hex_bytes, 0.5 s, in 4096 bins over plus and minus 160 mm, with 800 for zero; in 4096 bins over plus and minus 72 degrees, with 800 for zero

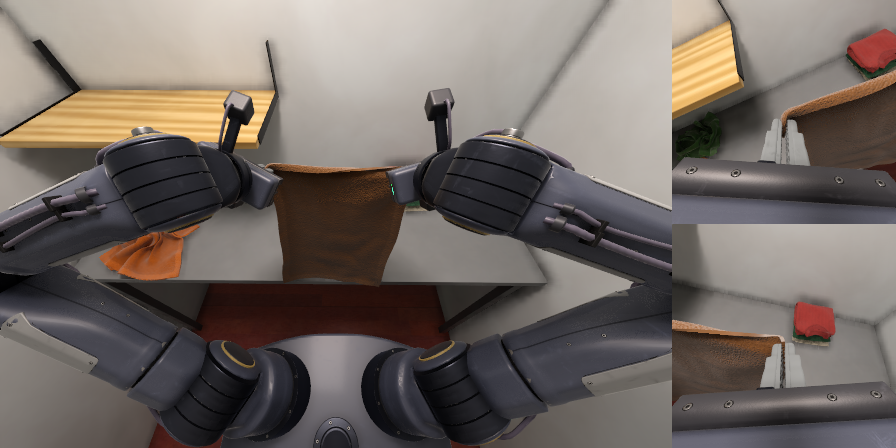R 136 269 328, 1 59 80, 96 -24 16, 3. L -134 269 330, 6 59 80, 88 35 -33, 5. Base. Head 0 52. Camera 1468, 0 79 61, 100 0 0

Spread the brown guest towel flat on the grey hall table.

75A7A7C2E7A37987E3FD474B831C2882E7987DFF10800800800800800
